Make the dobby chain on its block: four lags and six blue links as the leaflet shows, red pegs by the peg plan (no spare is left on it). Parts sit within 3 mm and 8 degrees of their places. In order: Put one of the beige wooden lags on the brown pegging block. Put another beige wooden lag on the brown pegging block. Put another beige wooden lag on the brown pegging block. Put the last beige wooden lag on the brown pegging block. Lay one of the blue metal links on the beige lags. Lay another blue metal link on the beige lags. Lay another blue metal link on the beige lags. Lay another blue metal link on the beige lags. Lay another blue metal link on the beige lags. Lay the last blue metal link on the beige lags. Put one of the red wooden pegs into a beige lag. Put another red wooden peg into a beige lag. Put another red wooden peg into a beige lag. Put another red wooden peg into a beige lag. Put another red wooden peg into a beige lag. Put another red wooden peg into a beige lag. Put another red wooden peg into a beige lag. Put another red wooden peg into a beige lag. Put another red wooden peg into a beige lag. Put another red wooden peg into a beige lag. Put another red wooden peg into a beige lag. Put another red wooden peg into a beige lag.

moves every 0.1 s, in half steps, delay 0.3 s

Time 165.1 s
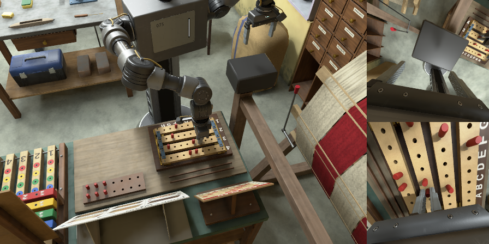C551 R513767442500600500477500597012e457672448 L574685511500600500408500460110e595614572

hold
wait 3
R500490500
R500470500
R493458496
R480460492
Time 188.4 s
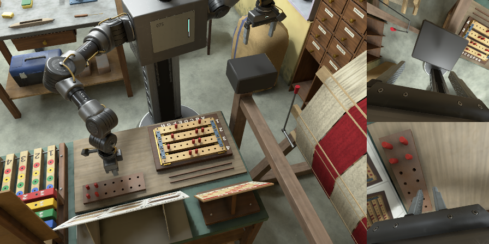C551 R421763400500600501476500597025e387672446 L574685511500600500408500460110e595614572

R460508477
R476512485
hold
R496504498
hold
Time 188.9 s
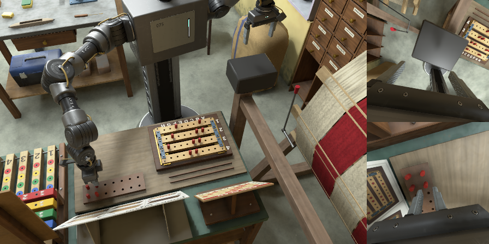C551 R406765391500600500476500597025e387674446 L574685511500600500408500460110e595614572

hold
hold
R500506500
R501514498
R501524498e499526497
R501528498e497534496
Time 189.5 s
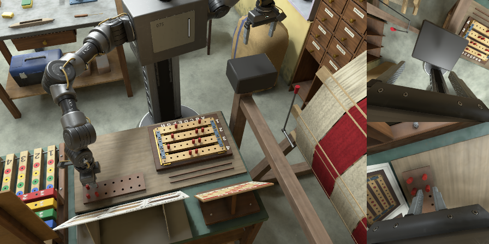C551 R406766391500600500476500597025e387675446 L574685511500600500408500460110e595614572

R500526500
R500516500
hold
hold
R500500500500500500482
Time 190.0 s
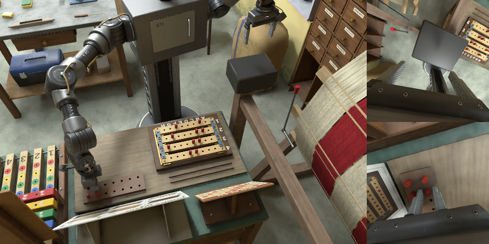C551 R406772391500600500476500597025e387681445 L574685511500600500408500460110e595614572

R500500500
hold
hold
hold
hold
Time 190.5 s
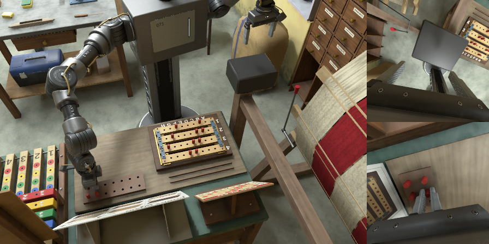C551 R406772391500600500476500597012e387681445 L574685511500600500408500460110e595614572

R500482500
R502468501
R513458509
R529462522
R558470541
R581480557
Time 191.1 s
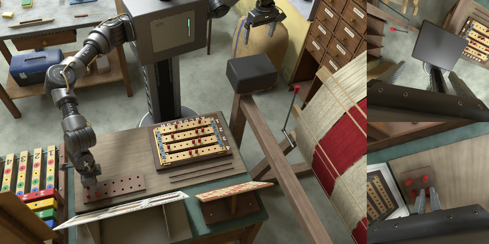C551 R407767391500600500476500597012e386678446 L574685511500600500408500460110e595614572

R597486565e506482501
R600486569
R603484571e528478494
R605484572e539476491
R603486571e548474489
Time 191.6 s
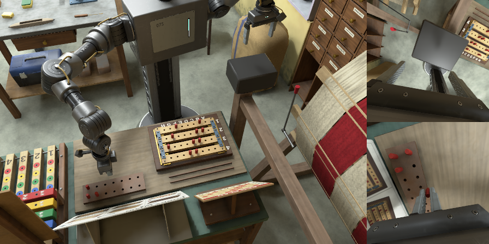C551 R428762406500600500476500597012e386673446 L574685511500600500408500460110e595614572

R605486572e556480486
R603486571e563482487
R603486571e575474489
R603486571e581470492
R603486571e584476494
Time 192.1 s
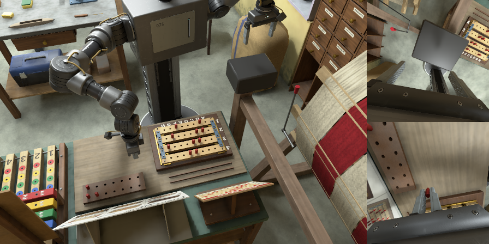C551 R450758422500600500476500597012e398668444 L574685511500600500408500460110e595614572

R603488571e588486495
R605492572e596494497
R603496571e598496501
R603500571500502500500e603500505
R605500572e605502511
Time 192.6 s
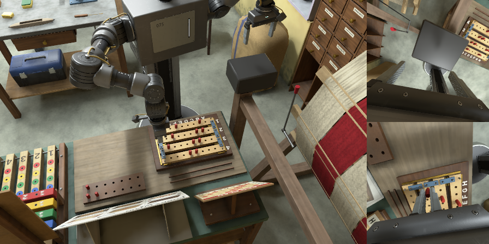C551 R475755439500600500476500597012e419663442 L574685511500600500408500460110e595614572

R605500572e608506517
R602500568e604502524
R600500567e602502530
R593500563e594502532
R581500557
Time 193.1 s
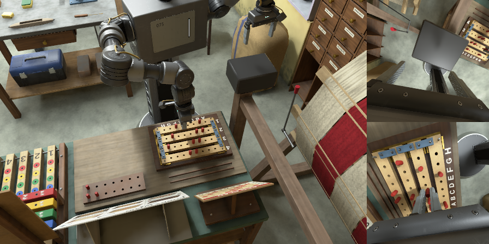C551 R503755458499600500477500597012e445664446 L574685511500600500408500460110e595614572

R563510544
R546522533
R528530519
R513528509
R503516504
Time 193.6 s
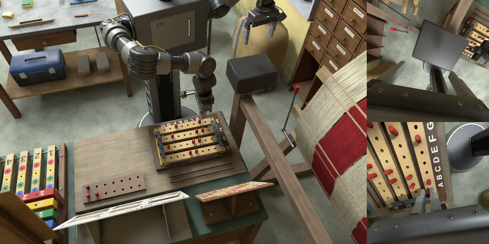C551 R518757469499600500477500597012e464666453 L574685511500600500408500460110e595614572

hold
R500500500
hold
hold
hold
R501506498
